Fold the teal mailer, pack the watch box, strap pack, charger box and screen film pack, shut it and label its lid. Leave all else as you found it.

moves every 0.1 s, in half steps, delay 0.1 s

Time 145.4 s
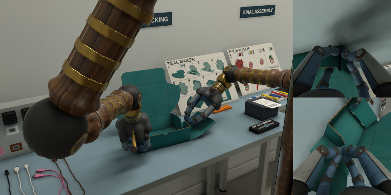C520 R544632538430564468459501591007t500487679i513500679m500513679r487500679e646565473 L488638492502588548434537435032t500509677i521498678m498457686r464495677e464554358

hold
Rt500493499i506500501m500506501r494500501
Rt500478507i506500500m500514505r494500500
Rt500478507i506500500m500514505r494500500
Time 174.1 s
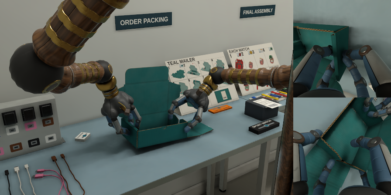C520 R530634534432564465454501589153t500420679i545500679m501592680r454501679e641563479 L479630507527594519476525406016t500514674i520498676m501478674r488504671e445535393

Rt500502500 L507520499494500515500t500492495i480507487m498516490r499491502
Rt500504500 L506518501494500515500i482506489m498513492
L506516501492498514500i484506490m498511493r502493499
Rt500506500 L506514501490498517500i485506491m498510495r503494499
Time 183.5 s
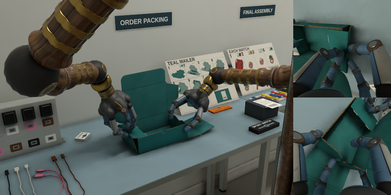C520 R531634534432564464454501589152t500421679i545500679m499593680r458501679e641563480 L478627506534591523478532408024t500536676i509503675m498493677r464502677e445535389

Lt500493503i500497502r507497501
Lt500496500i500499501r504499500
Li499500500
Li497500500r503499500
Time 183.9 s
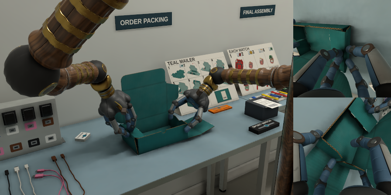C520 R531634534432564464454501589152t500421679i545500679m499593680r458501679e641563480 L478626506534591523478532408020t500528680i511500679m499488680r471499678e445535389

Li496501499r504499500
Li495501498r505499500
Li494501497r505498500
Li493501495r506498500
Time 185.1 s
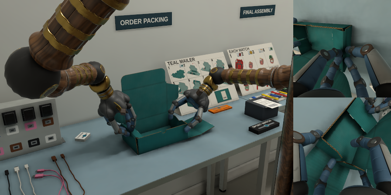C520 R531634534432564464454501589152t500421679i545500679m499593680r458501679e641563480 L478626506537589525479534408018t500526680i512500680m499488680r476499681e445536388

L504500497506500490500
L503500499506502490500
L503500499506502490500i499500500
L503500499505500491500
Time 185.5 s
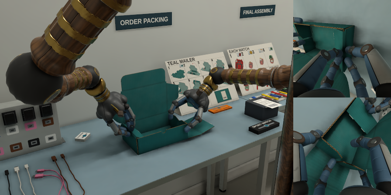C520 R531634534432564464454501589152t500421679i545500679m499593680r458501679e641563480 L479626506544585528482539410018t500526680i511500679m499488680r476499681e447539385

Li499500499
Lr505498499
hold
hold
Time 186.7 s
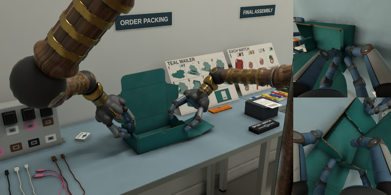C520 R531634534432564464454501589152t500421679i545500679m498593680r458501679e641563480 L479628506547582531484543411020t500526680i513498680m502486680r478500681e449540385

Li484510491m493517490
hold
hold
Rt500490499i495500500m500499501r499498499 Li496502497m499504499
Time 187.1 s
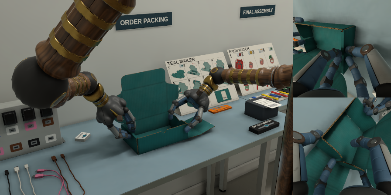C520 R531634534432564464454501589152t500421679i545500679m499593680r458501679e641563480 L479629507547582531484543411019t500526680i512499680m501488679r475504682e449541385

Rt500485498m500496502r498497499 Li495503497m498506499
Rt500485498r497496499 Li494504496m497508498
Rt500490499m500496502r499499500 Lt500499500i490507493m494512495
Rt500497501m501496502r500501501 Li486510491m492517491
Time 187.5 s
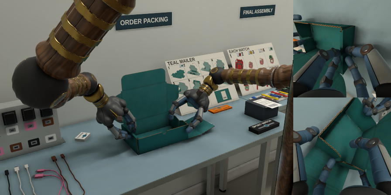C520 R531634534432564464454501589165t500407678i541500679m498592681r457499678e641563480 L479630507547583531484542411021t500526680i515497681m503485682r476503682e449541385

Rt500499501m501497502r501504501 Lt500498500i483513490m490517490
Rt500499501m502499501r501505501 Li493504498
Rt500497501m501502500r501505501 Li491505498
Rm500506499 Li492507499
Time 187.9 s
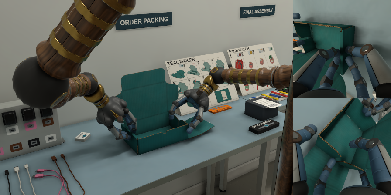C520 R531634534432564465454501589170t500403678i540500679m499592682r458502679e641563480 L479630507547583530483542411020t500526681i515497681m502486682r476504682e449541386

Rt500496500m500509498r500499500 Li489510497
Rt500495499m499508498r499496499 Li485512493
Rm499505499r498493499 Li485513492
Rr496493499
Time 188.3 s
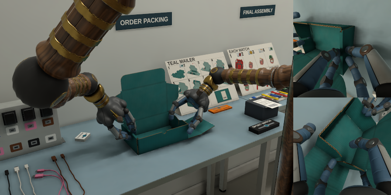C520 R531634534432564464454501589182t500398679i540500679m499600681r459502679e641563480 L479630507547583530483542411020t500525681i514498683m502486682r475504682e449541386

R507498504t500499500m500502500r495494499
R512498507r496498500
R521496512m500502500r497503501
R529494514m500502500r500507502
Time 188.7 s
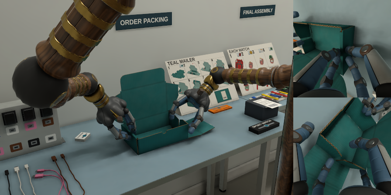C520 R532634535432564464454501589188t500396678i540500679m499603680r456495678e642563480 L479630507547583530483542411020t500526681i514499683m502486681r475504682e449541386

R538492521m500502500r504507501
R542494523m500502500r504507501
R529496514m500503500r505505500
R510498503r503501500
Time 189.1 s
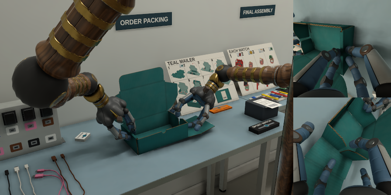C520 R539633540432564464454501589190t500396678i540500679m499606680r458503679e644562481 L479630507547583530483542411020t500526681i514499683m502487681r475504682e449541386

Rm500501500r500497499
Rr498495500
Rt500517501i508500500m501499499r491496500 L506512497500500500500t500490495i484501491m498513493r516496492
Rt500524501m501493499 L508518498496500507500t500478488i466501478m498530480r534496480
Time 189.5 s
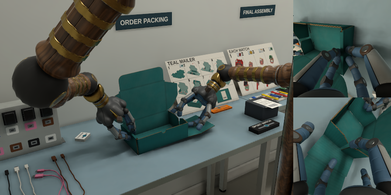C520 R540633540432564464454501589192t500396678i540500679m499608680r460501679e644562481 L479630507547583530483542411020t500526681i514499683m502487681r475504682e449541386

Rt500525500m501490499 L511524497491498516500t500467479i451501460m498545463r549496464
Rt500519500m501490499 L513528501487498523500t500466477i447503453m497551456r551496459
Rt500514500m500490500 L513534501484498525500r543493464
Rt500512500m500489500 L513542501483498527500r539491467e501484560
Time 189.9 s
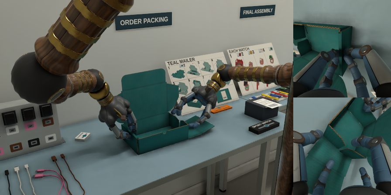C520 R540632540432564464454501589155t500423679i547500679m500598679r452500679e644562481 L480631507537589526479535409014t500519677i513495682m504485681r489509676e448538389

Rt500512500m500488500 L513550501482498529500
Rt500512500m500489500 L513558501480498528500t500472480
Rt500512500m500489500 L512566500480498528500
Rt500513500m500488500 L497502501501500498500
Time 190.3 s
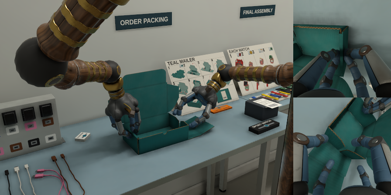C520 R541632540432564464454501589126t500439679i548500679m500584679r452500679e644561482 L481632507518597516474520406011t500518676i512495681m503487680r489509675e446533400

Rt500506500m500489500 L496502500506500490500
Rt500506500m500488500
Rm500488500 L505504496i451503457m500547459
Rm500488500
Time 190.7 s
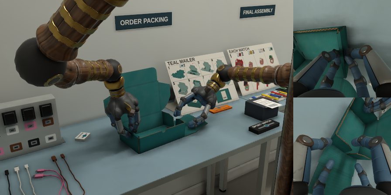C520 R540633541432564464454501589102t500450679i548500679m500571679r452500679e644562481 L480632508518597515473520406009t500518677i509498680m500489679r489511675e446533399

Rm500488500
Rm500488500 L505506498498498499500
Rm500488500 L505512498496498503500
Rm500491500 L505516498494500506500
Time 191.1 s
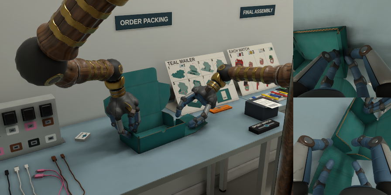C520 R540632540432564464454501589085t500452679i548500679m500557679r452500679e644562481 L480632508517597515473519406009t500518677i509498680m499489679r489511676e446533400

R501500498 L505520498491500511500
L507522499488498514500e514492544
L507524499488498514500e515492547
L505526498488500514500e519494545
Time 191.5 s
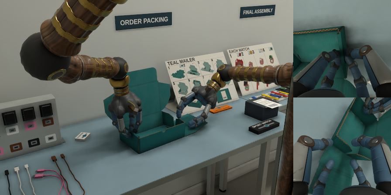C520 R540632540432564464454501589076t500452679i548500679m500548679r452500679e644562481 L480632508509599510472512405009t500518677i509497680m499489679r489510675e447531406

L506526497488498514500e523498545
L506526497490498515500e524500543
L505526498490498515500
L504526497491498511500
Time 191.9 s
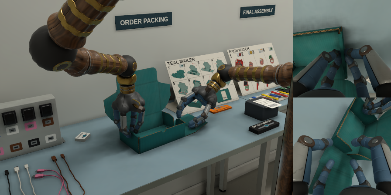C520 R540633540432564464454501589076t500452679i548500679m500548679r452500679e644561481 L480632508497600501470501405009t500518677i508498680m499490679r489510675e449527416

hold
hold
Lt500505498i492501494m501507494r498499498
Lt500511498i508500502m501492502r492500501
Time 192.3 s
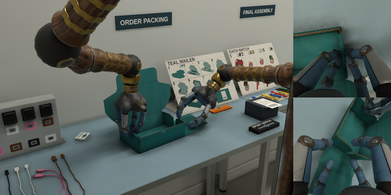C520 R540633540432564464454501589076t500452679i548500679m500548679r452500679e644561481 L480632509494600499470498405010t500519677i508498680m499490679r489511675e450527417

Lt500511497m502492501
Lt500513498i508499501m503492500r492496500
Lt500503501i508499501m501492500r492497500
L503496495t500498503i508501500m500492500r492495500
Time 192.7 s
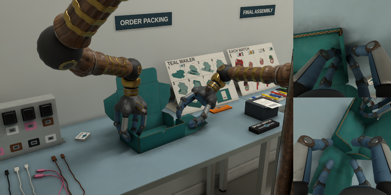C520 R540633541432564464454501589076t500452679i548500679m500548679r452500679e644562481 L480636509494600498471497404028t500531674i515498681m500483679r482511676e451528418

Lt500495504i508502501m500492500r490494503
Li508502500m500492500r493493503
Lt500499502i508501500
Lt500500501i508501500r499497502
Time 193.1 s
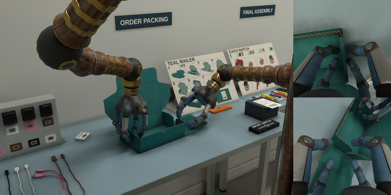C520 R540632540432564464454501589076t500452679i548500679m500548679r452500679e644562481 L481636508494600498471497404036t500529678i524499681m500474679r471504677e451528417

Li504501499m500498500r500498501
Li501501498
R501496498503498499500 L499498497500498500500
R503482499512484495500 L500496496502492501500i500500499
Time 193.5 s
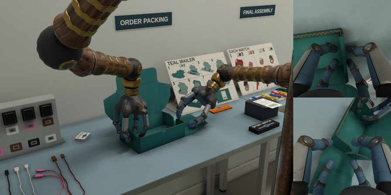C520 R540633540432564464454501589076t500452679i548500679m500548679r452500679e644561481 L481636508494600498472497404039t500529679i529500679m500471679r470500679e451528418

R503468502523470492500 L500494496504486500500
R503462506528464490500 L501494494506484501500
R502460508529464489500 L501492494505486503500
R502458508534468489500 L503484495503492504500
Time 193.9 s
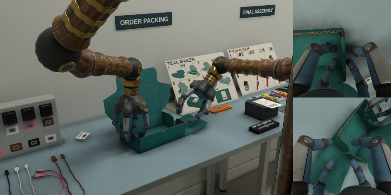C520 R541626542444574463436490576076t500452679i548500679m500548679r452500679e646557488 L481635508493600501481499402040t500530679i529500679m500470679r470500679e450530414

R504458509535470490500 L500476496503496504500
R505460512537472491500e517478530 L500472496500498504500
R507462516538472489500 L502472497500500504500
R516464520535472487500 L505474503497500510500e500482525
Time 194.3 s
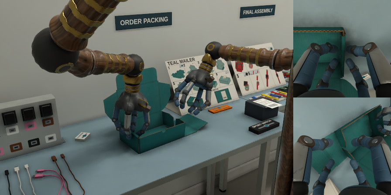C520 R542619545456585472421479558076t500452679i548500679m500548679r452500679e649554492 L481630507490600501484500401040t500530679i529500679m500470679r470500679e449529414

R528466524533470486500 L504476505494500515500e507480541
R546470532532470483500 L508474507493500517500e513482546
R557474534529472484500 L509476505494498515500e515484543
R539482520517482489500 L508484502495498509500
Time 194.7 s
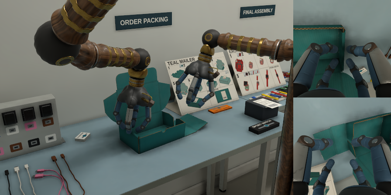C520 R549612551470595487409476533076t500452679i548500679m500548679r452500679e655549498 L481625508481598498485495401040t500530679i529500679m500470679r470500679e450525420

hold
hold
hold
hold
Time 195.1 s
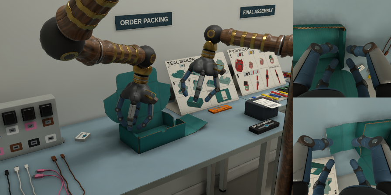C520 R554610554475597493405478523076t500452679i548500679m500548679r452500679e658546500 L482623509478597496486492401040t500530679i529500679m500470679r470500679e451524423

R501500498
R482494488 L501500498501500503500t500494500i495500500m500505500r506500500
R449484467 L500500500497500505500t500489500i489500500m500511500r511500500
R440482460 L500500500496500507500t500488500i488500500m500512500r512500500
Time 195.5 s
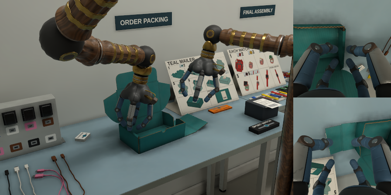C520 R553610554475597493405478523076t500452679i548500679m500548679r452500679e657547500 L482623509477597496486492401038t500528679i529500679m500471679r471500679e451524423

R458488472502500501500 L498502499496500507500t500489500i487500500m500513500r513500500
R495496497 L500502500495500509500t500495498i493500497m500507497r508500497
R531504519 L502500501495500509500t500485491i479500487m500521487r522500487
R558510537500500500500e526490503 L502500501495500509500t500499499i498500499m500502499r502500499
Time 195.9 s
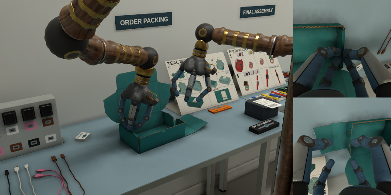C520 R544608549475597493405478523076t500452679i548500679m500548679r452500679e652547501 L481624509472596492486488402011t500515679i515500679m500484679r485500679e454523428

R572514547501500498500e532486504 L502502501495498509500t500491496i487500494m500513494r513500493
R577518552e532488504 L503506499t500496499i494500498m500506498r506500498
R576522549e529490502 L501510498499500502500t500499500i499500500m500501500r501500500
R562524541501500498500e520492502 L499514497t500501501i502500502m500498502r498500502
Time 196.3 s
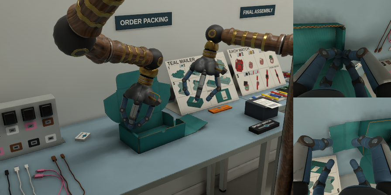C520 R561612560476597493405478523076t500452679i548500679m500548679r452500679e661545500 L482625510466594489488484402004t500512677i511500677m500489677r489500677e457523432

R544524527e508494502 L497516496i500499500m500500501r501500500
R530530517e500498500 L497518496t500498499i498500499m500502499r502500499
R520538513501502498500e496502500 L497526496t500492495i487500492m500513492r513500492
R513550510502502497500e491506500 L497534498t500486492i479500487m500522486r521500486
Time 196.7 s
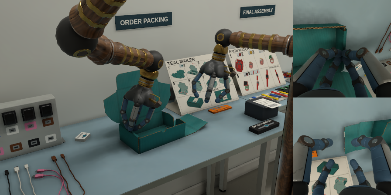C520 R569617566476597494405478523076t500452679i548500679m500548679r452500679e663545500 L482626510466593488488483402006t500512677i512500678m500487678r488500678e458524432

R509556509e488508498 L498542499i480500487m500521486
R507562508e484510496 L497544501t500486492i478500485m500523484r523500485
R505568507e484510496 L497544501t500486492i477500484m500524483r523500484
R503554504503500499500 Lt500485491i476500482m500526482r525500482
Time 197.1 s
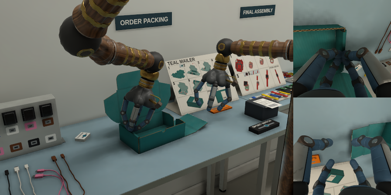C520 R572629568477597494405479524076t500452679i548500679m500548679r452500679e660546499 L482627509466593487488482402001t500510675i510500676m500489677r490500676e460524433

R499526502 Lt500484491i475500482m500526481
R497504501 Lt500482490i473500481m500528480r527500480
R497496501501500498500 Lt500481489i472500479m500529478r529500479
Lr529500478
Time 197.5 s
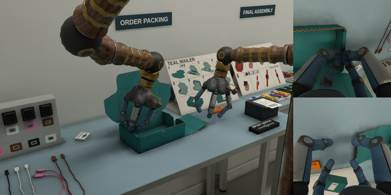C520 R573637568477597495405479523076t500452679i548500679m500548679r452500679e659548498 L482627509465593486488481403001t500510675i509500676m500490676r491500676e460524434

L497534501t500484491i476500482m500525482r525500482
L497518501t500498498i493500493m500508493r507500493
L498502499t500515503i514500501m500487501r486500501
L498488499t500520504i521500503m500479503r479500503
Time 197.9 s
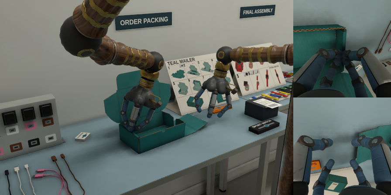C520 R573637569478597495405480523076t500452679i548500679m500548679r452500679e659548498 L482627509466593486488481403002t500511675i510500676m500490676r490500676e459524434

L499478497t500521504
L499474493t500512502
L501482489t500503500
L503490490499500497500t500499500
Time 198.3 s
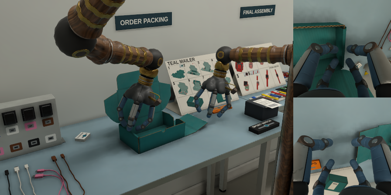C520 R573636569478597495405480523076t500452679i548500679m500548679r452500679e660548498 L482623510466594489488484402044t500533679i530500679m500470679r470500679e456523431

R499500497 L504496489499498493500t500498500
L507498483500496488500e489500487
L508498477499496486500
L511496472500496484500
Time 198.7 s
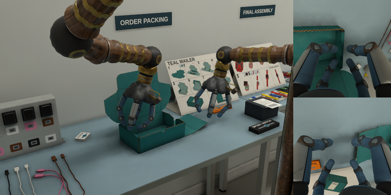C520 R573637569478597495405480523076t500452679i548500679m500548679r452500679e660548498 L483623507471595488488484402043t500531679i531500679m500469679r470500679e455523429

L514498467500494479500
L516498463499494477500
L515498460497494476500
R499500497 L517500457498494474500
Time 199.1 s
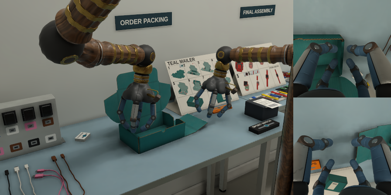C520 R573636569478597495405480523076t500452679i548500679m500548679r452500679e660548498 L487622500488598487490485402043t500531679i531500679m500469679r470500679e450527417

L514512467498494478500
L505536482e507516488
L501550494499500497500e515512506
L500550500
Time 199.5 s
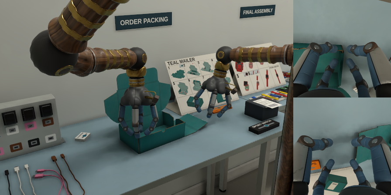C520 R573637569478597495405480523076t500452679i548500679m500548679r452500679e660548498 L490626495500599486491486401043t500531679i531500679m500469679r470500679e449531412

L501546498
L501540498
L499532497
L499528497
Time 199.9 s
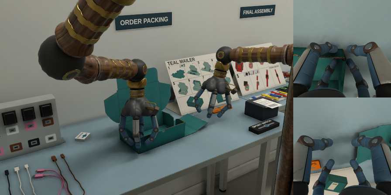C520 R573637569478597495405480523076t500452679i548500679m500548679r452500679e660548498 L490637495500599485491485402043t500531679i531500679m500469679r470500679e454534413

L501526498
L503522499
L503518502497500501500
L503516502490500501500
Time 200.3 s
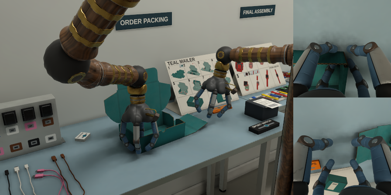C520 R573637569478597495405480523076t500452679i548500679m500548679r452500679e660548498 L490642495500599485491485401043t500531679i531500679m500469679r470500679e456536413

L502510501488500500500m500499500
L502508497
Lm501496502
Lm502494503
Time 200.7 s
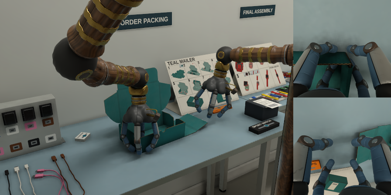C520 R573637569478597495405480523076t500452679i548500679m500548679r452500679e659548498 L491644496500598480491480402039t500531679i531500679m499473676r470500679e459536418

Lm502494504
R497508496502498492500 Lm502493504
R495526497505494475500 Lm502493505
R489534496506492469500 Lm502492505
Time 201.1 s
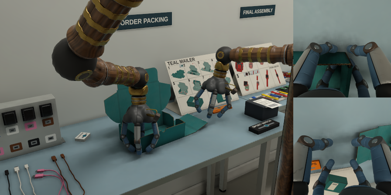C520 R573638569482598496404484522076t500452679i548500679m500548679r452500679e656547500 L491643496500598480491480402040t500531679i531500679m499472677r470500679e459536418

R485528494506494476500 Lm503492505
R487514495503496490500 L499508493m503490505
R489498491494498506500
R490486490489500519500 Lm502488505
